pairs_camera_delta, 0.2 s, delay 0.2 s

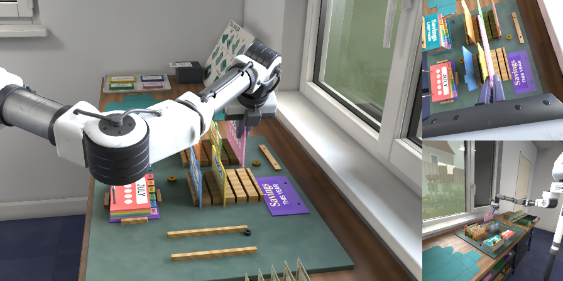R 72 -20 1097, -11 59 80, 98 -5 17, 4. Base. Camera 627, 2 -92 -40

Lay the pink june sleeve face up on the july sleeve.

position x=-74 y=+0 z=-25 rotation rx=-2.7 ry=-6.8 rz=+15.9 grip=-4
